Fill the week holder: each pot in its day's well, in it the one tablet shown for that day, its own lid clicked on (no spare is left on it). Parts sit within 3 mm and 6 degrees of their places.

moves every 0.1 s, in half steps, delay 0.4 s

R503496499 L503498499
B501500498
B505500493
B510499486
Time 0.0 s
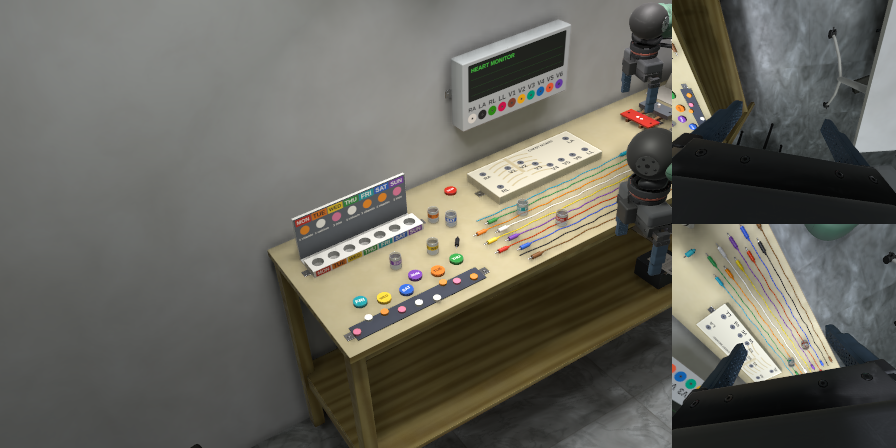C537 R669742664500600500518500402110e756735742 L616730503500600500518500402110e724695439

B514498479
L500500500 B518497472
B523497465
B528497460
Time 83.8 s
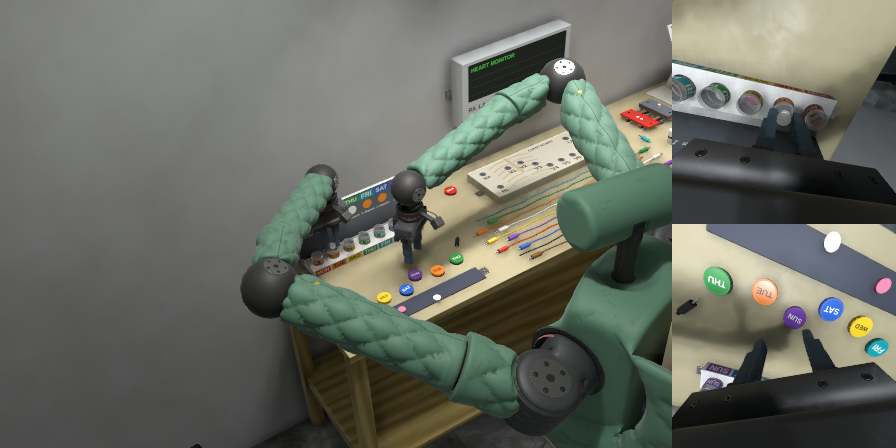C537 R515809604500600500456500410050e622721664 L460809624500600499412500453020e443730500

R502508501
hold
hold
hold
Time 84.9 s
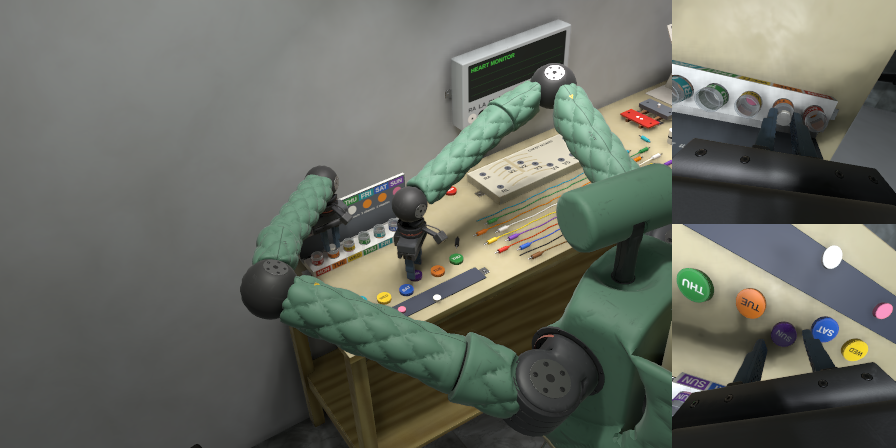C537 R515816600501600500463500407050e617724664 L460809624500600499412500453020e442731500

R503516499
R503522499
R503520499
R503512499
L503496499
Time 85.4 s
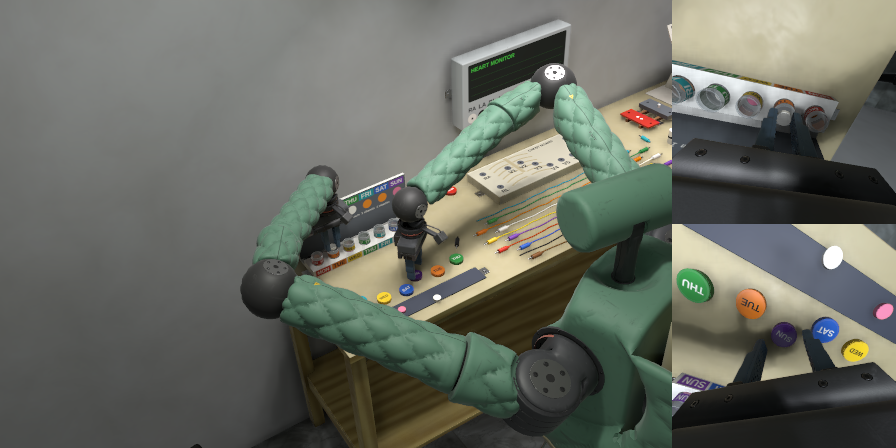C537 R515817600500600500463500407050e617725664 L460809624500600499412500453020e442731500

hold
R503496499500500500475
hold
hold
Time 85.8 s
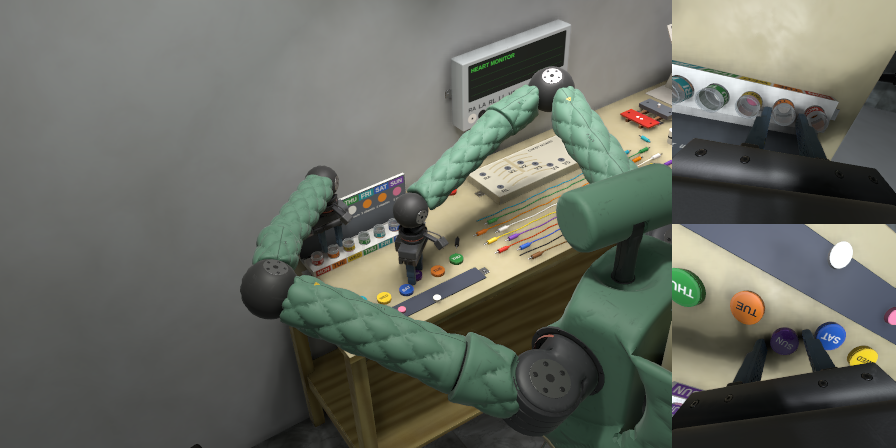C537 R515821600501600500463500407050e616727665 L460810624500600499412500453035e442731500

hold
hold
R501498498
hold
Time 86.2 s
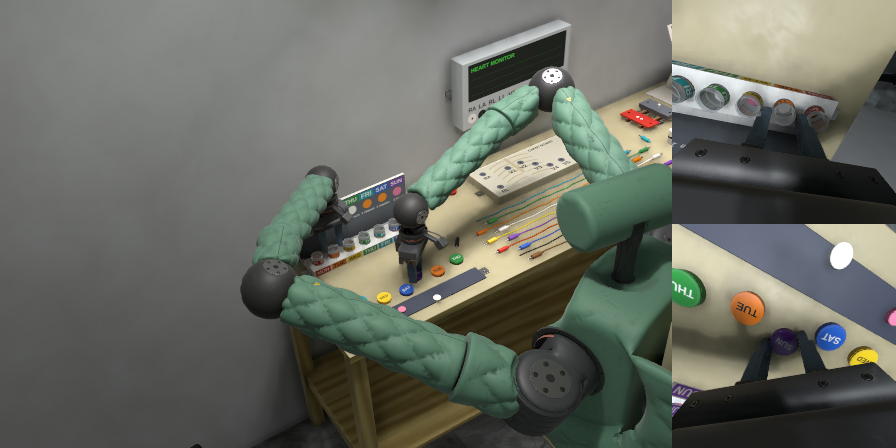C537 R515821600501600500463500407037e616727665 L460809624500600499412500453035e442731500

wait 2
R502484501
R501466503501500503500
R503440514502500505500e524480499
R502426531503502508500e539476501
R504432560504502510500e553488507
R503452583504502512500e561506514 L504494500
R505474599505502513500e563520519 L512486496500502500500
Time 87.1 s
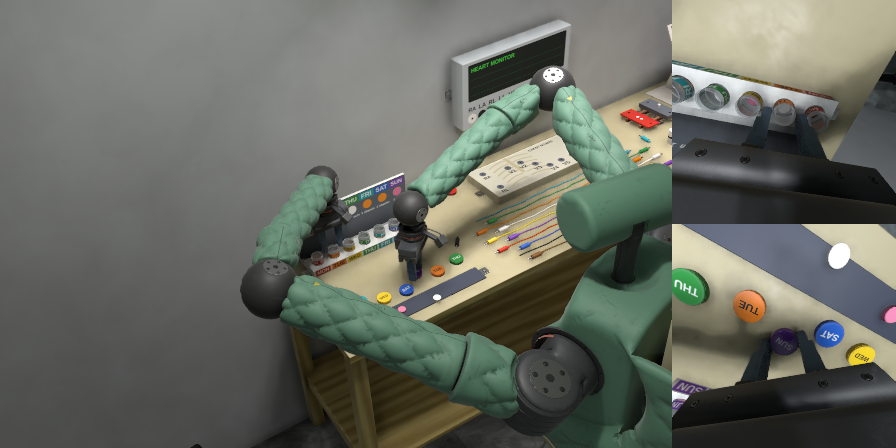C537 R515818601500600500463500407037e617726665 L460810624500600499412500453035e442731500

R506490602505502513500e559526520 L528476490502508501516
R505496604507502514500e555530518 L555474477502516501500
R504496601507502514500e552530517 L578478467500522500500e504488500
R505498593506502511500e542528513 L591486462500526500500e505490504
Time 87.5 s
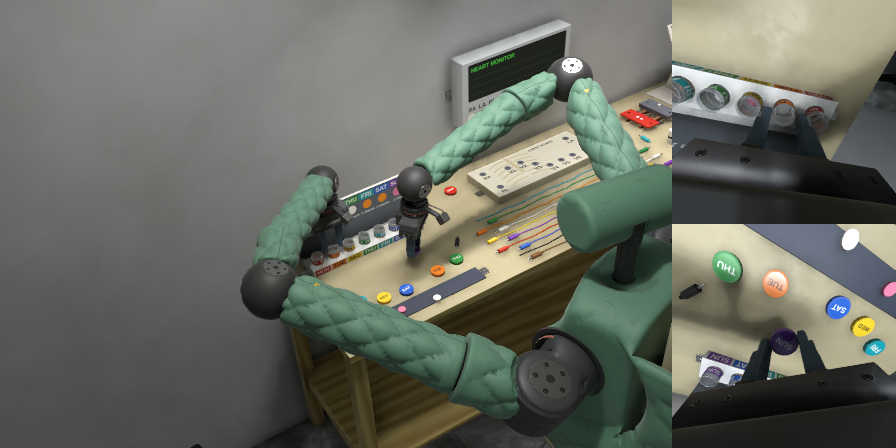C537 R515806612493600503462500407037e629722666 L461809624500600499412500453035e442731500

R503498588506502511500e536528512 L598492462500530500500e504496506
R501498572505502509500e524526510 L596494461500532500500e503500510
R502498559504502506500e516520509 L596494461498534499500e504500512
R500498541e507514505 L594494460498534499500e505500515
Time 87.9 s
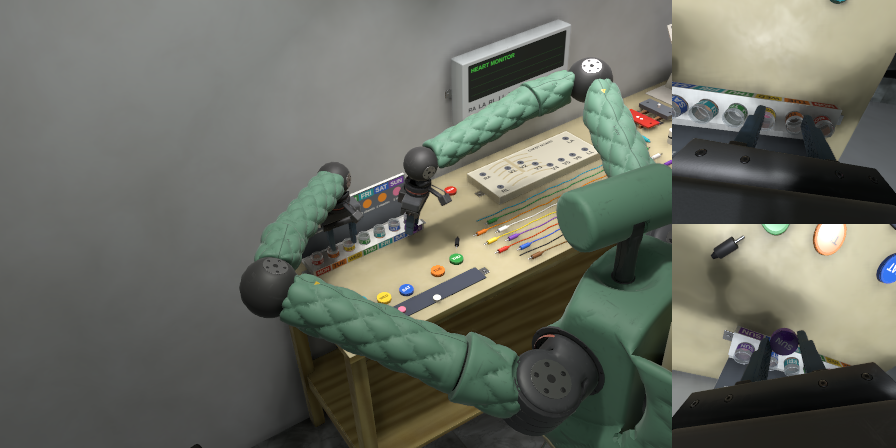C537 R516804633484598507461500408037e643726669 L471805620500600500408500462051e443727498

R499498528501500503500 L594494460499534497500e506500517
R500502511 L594492460501534498500e507502520
R499508502 L596494459500532500500e508498523
R502510496 L590496463500526500500e511498526
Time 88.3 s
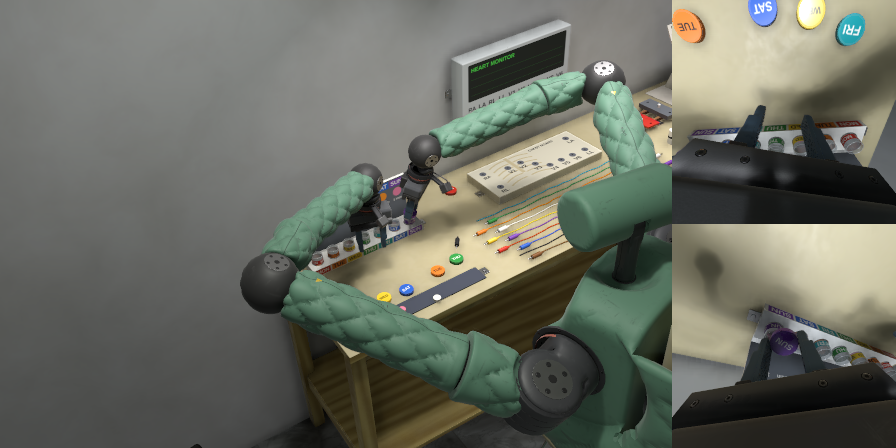C537 R517805651477597510460500408037e652730671 L493804611499600500401499487051e444724498

L580494468501522498500e511498526
L561494473499516497500
R499496497 L541494480498510499500
L520496489
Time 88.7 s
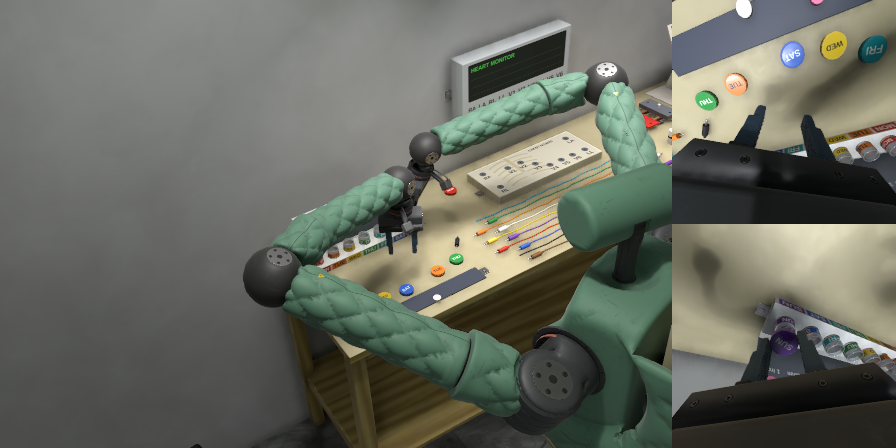C537 R517806654477597510460500408037e652731671 L511804605499600500400499508051e446722500

R499498497
L501498498
hold
hold
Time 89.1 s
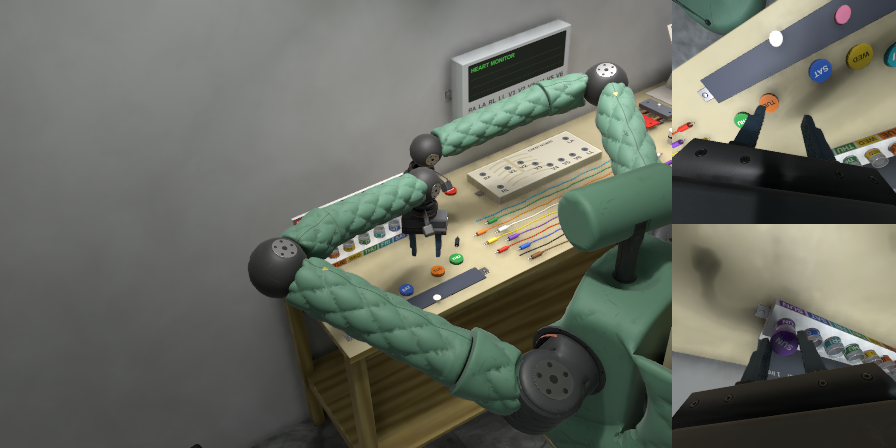C537 R517807654477597510460500408037e652731671 L524803600500600500402500520051e448720503

hold
R500496496 L499498497
L497498497
hold
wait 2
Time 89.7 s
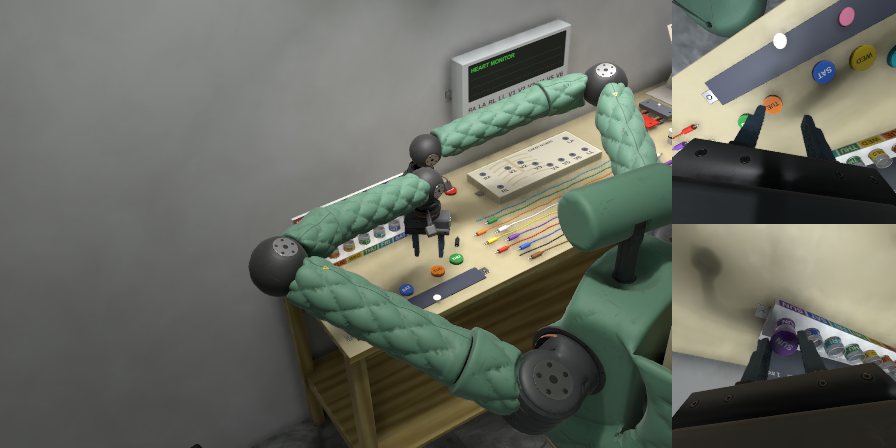C537 R517807654477597510460500408037e652731671 L525803599500600499402500520051e448720504

R502504496
R501510498
R496510498
R491504501501500498500
R491502501496500488500
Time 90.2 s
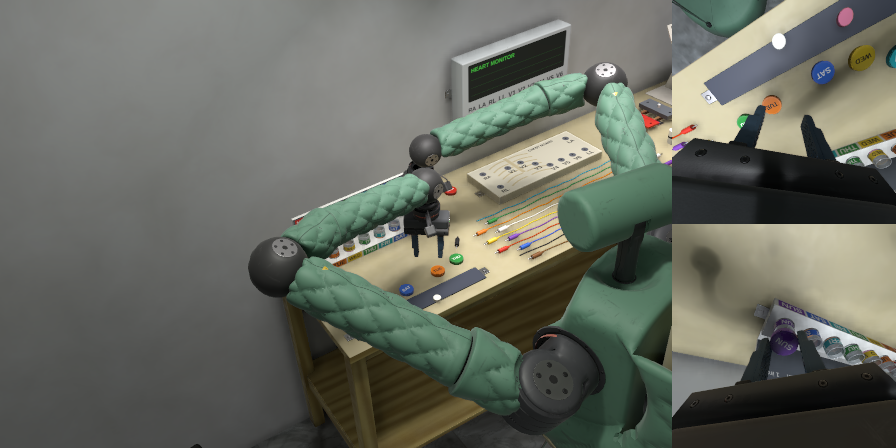C537 R517807654477597510460500408037e652731671 L524803599500600499402500520051e448720503

R496504498490500477500
R499506497487500469500
R502506496485500468500
R503502497491500479500
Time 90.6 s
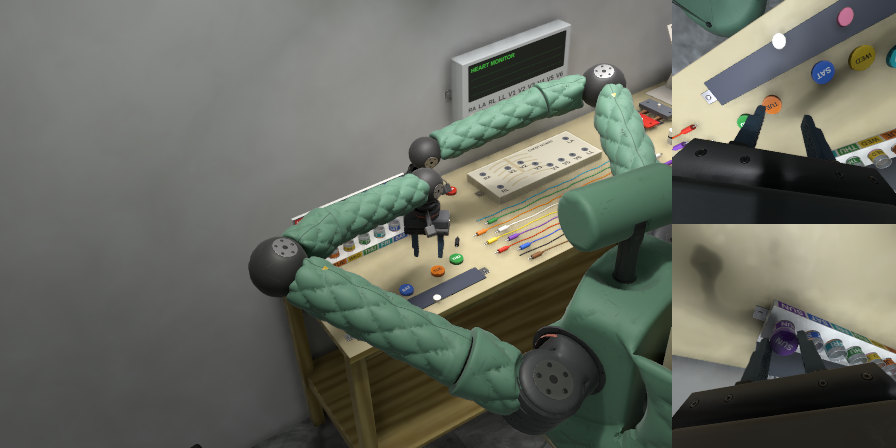C537 R516809654477597510460500408037e650732672 L524803599500600499402500520051e448720503

R503498497497500492500e475502498
hold
hold
hold
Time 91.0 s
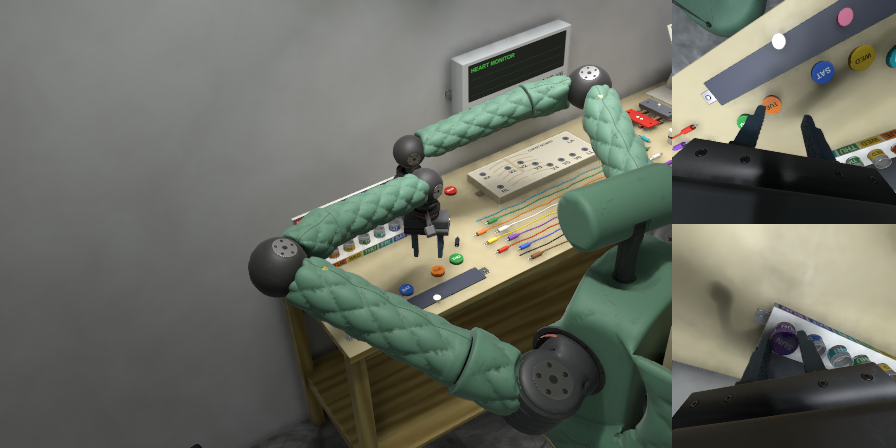C537 R515811654499600500460500408037e639732671 L524803599500600499402500520051e448720504

R499514497 L513504505
R499526497 L525514512
R502534496 L529538514
R501540498 L521558511e506530539
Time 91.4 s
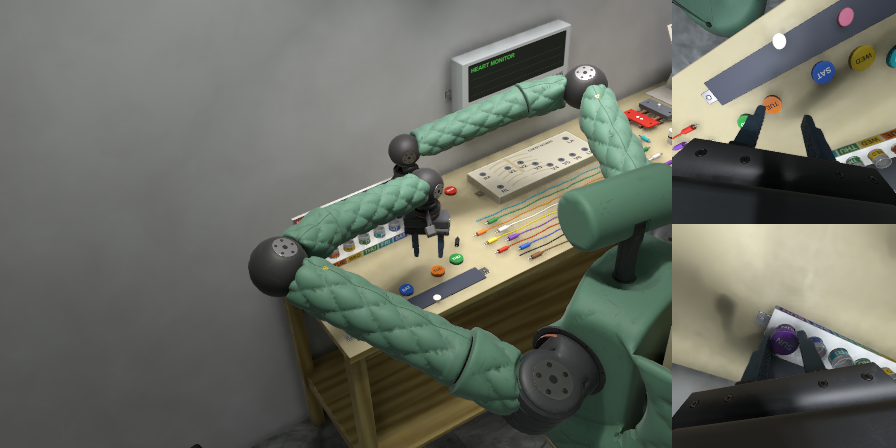C537 R516810654500600500460500408037e639731671 L525803599500600499402500520051e448720504

R501540498 L512556507
R501528498 L504536502
R502504496e489502500 L501520498
R501482498e493492497 L501508498
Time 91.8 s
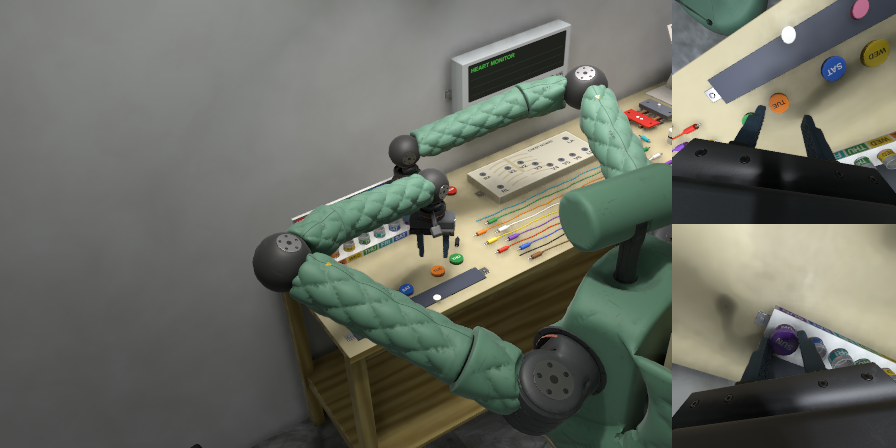C537 R516811654500600501460500408038e639732671 L529806601500600499402500520051e449722509

R502474496 L501500498
R502472496
R502482496
hold
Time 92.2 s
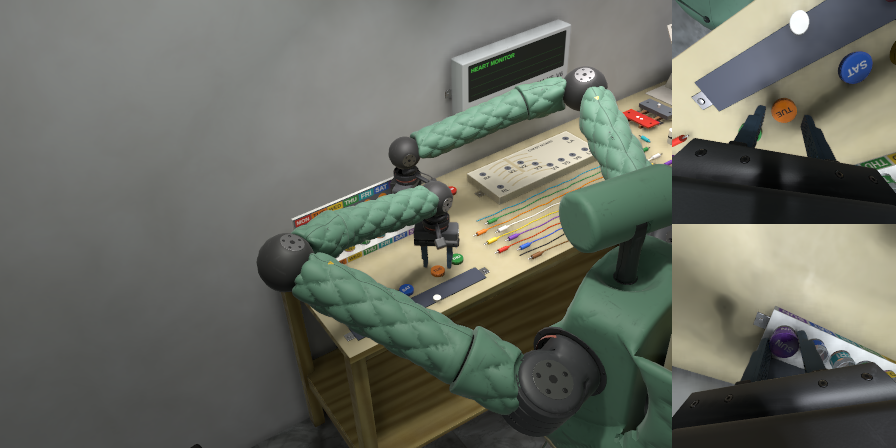C537 R516812654500600500460500408037e638732671 L530816603500600499402500520051e449726513

hold
R499498497
hold
hold
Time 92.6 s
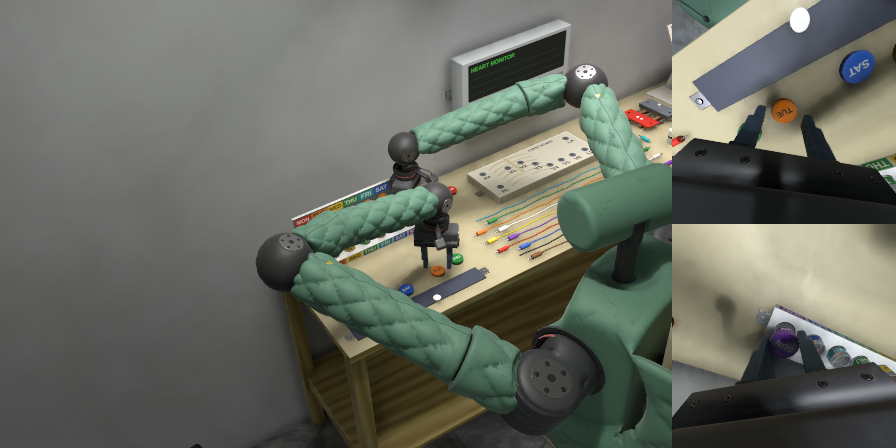C537 R516809654500600500460500408037e639730670 L530816603500600499402500520051e450726513

L500506496
L500516496
L501522498
L500520500
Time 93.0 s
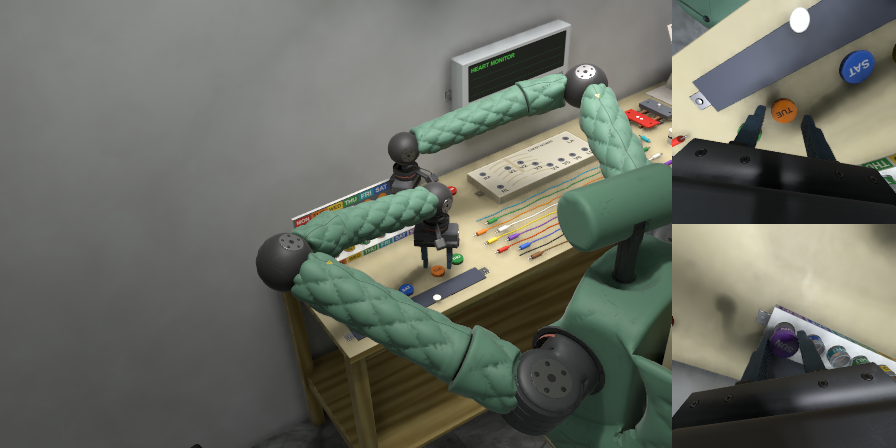C537 R516809654500600500460500408037e639730670 L530816603500600499402500520051e450726513

L501512498
L500504496
hold
L499498497502500501475
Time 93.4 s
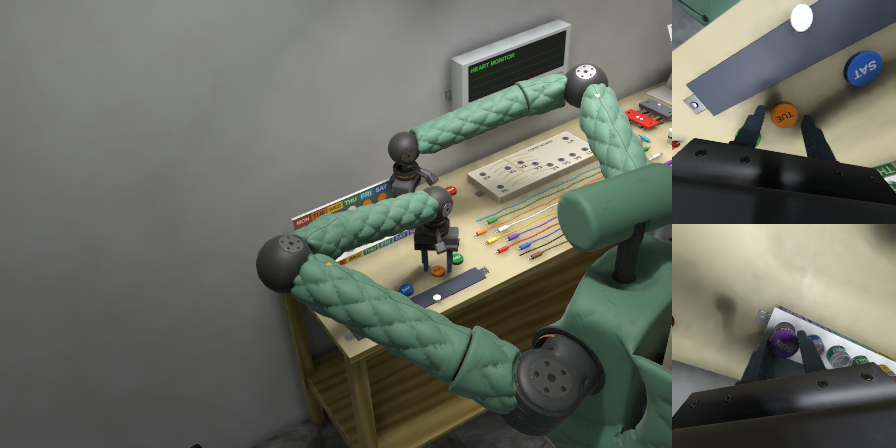C537 R516809654500600500460500408037e639730670 L530821603500600499402500520051e449728514

hold
hold
hold
hold
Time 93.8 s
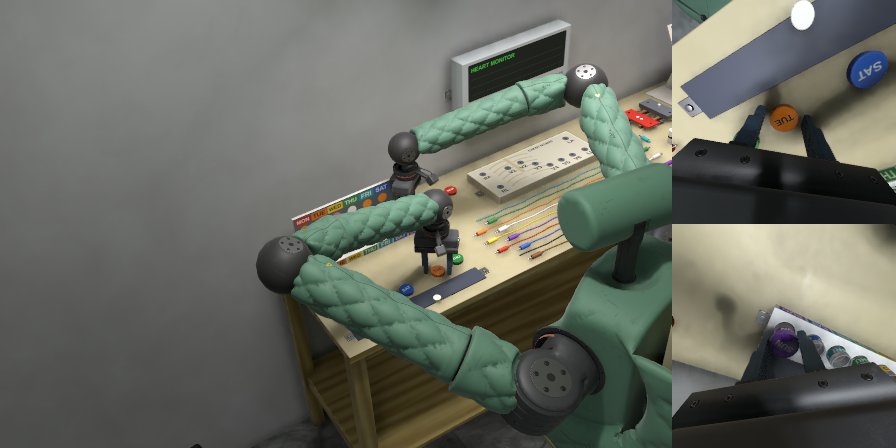C537 R516809654500600500460500408037e639730670 L530821602500600499402500520051e449729514

hold
R501498498
R499510497
R500522496 L501494498
R500518496 L501480498
R501504498500500500510 L496462498501500498500e499490491
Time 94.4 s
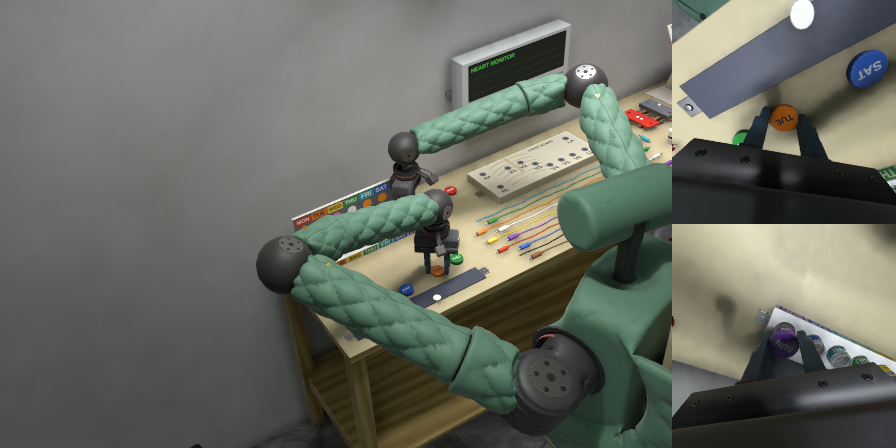C537 R516809654500600500460500408037e639730670 L530821603499600500402499520037e449728514

R502498496 L480438502503500497500e494480472
L457422511507500499500e487484458
L428432518509498499500e478500448
L408460525510498497500e472518447
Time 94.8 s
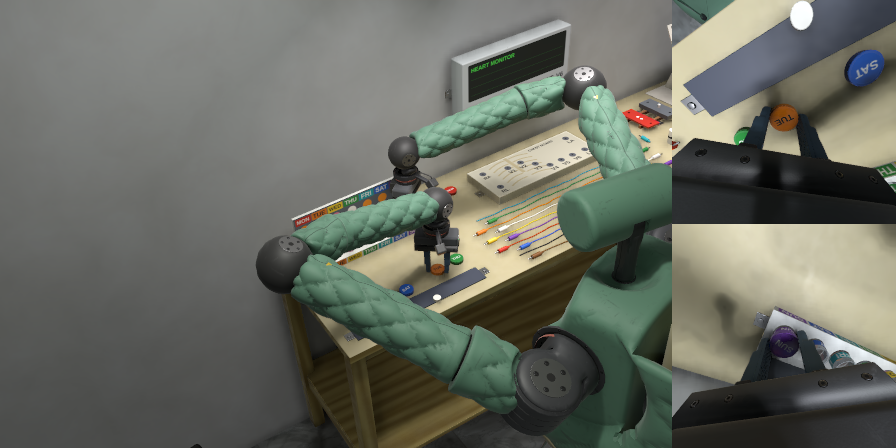C537 R516812654500600500460500408037e638732671 L530818603500600500402500520037e449727513

R498498499 L393480530512498498500e469530449
R498494499 L393492530513498499500e472534456
R501476498 L390496531513498499500e475536462
R500454494 L393498530513498499500e477538467
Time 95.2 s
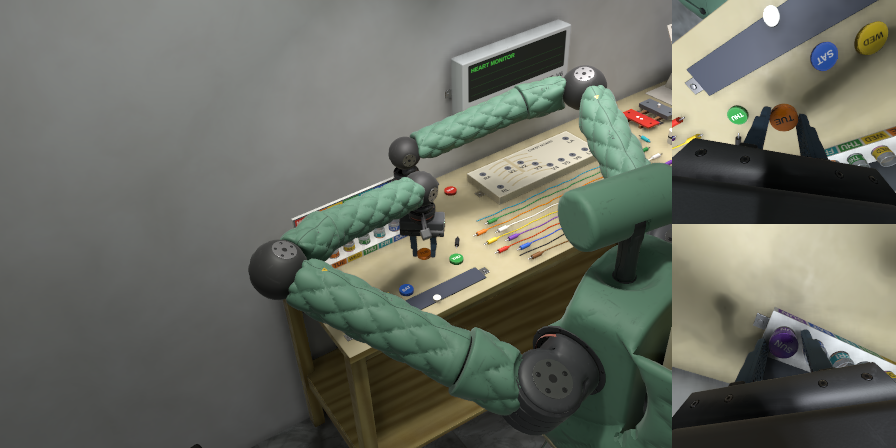C537 R516812653500600500460500408047e638732671 L519806606501600505402500519037e447723505

R499442476 L391498529513498499500e478540469
R496446451500502500504 L394498528512498498500e481538477
R491466421500504500500 L394496528512498498500e484538485
R488490398500506500500 L403498527511498500500e487532488
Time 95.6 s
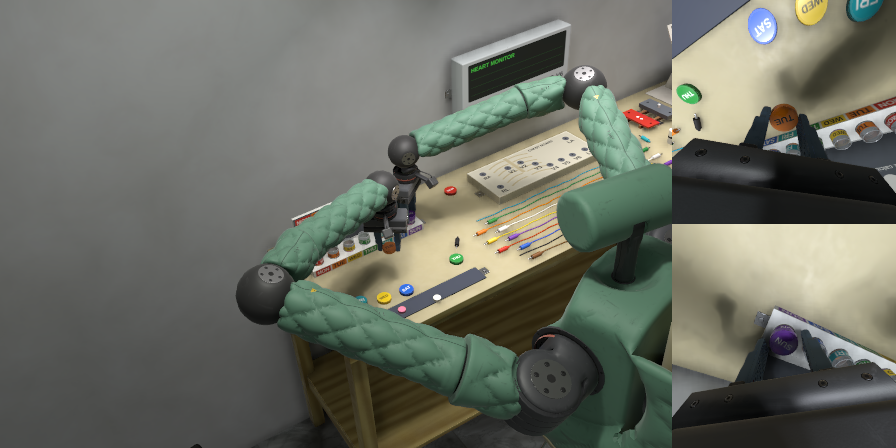C537 R516810654500600500460500408047e639731671 L496805613503599513402500518037e441729494

R487506389500506500500 L419498523509500499500e492528499
R488504387500506500500 L434498519506500500500
R488504385500508500500e436484483 L452496513
R489504383500508500500e433484479 L468496509502498501500
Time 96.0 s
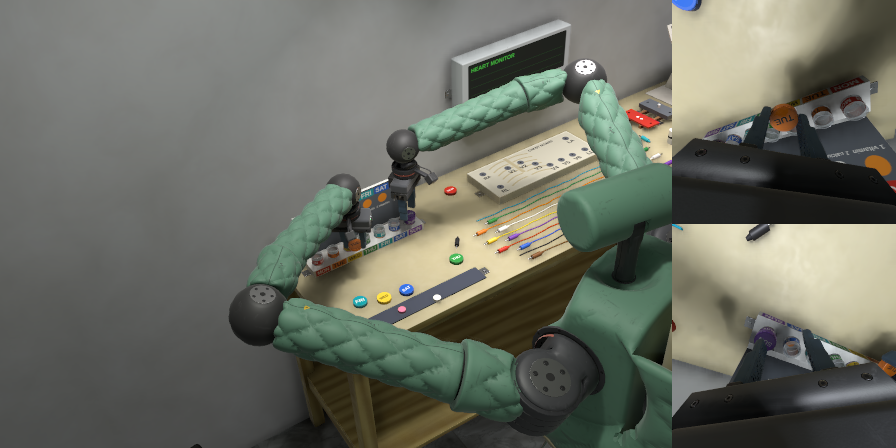C537 R514802639500600500458500409051e635725668 L472805619504597522401500517037e437736485

R488504387500506500500e431486478 L487502505
R488508387498506499500e427492477 L497510501
R488516396498506499500e427496477 L503510499
R492526404500506500500e430504480
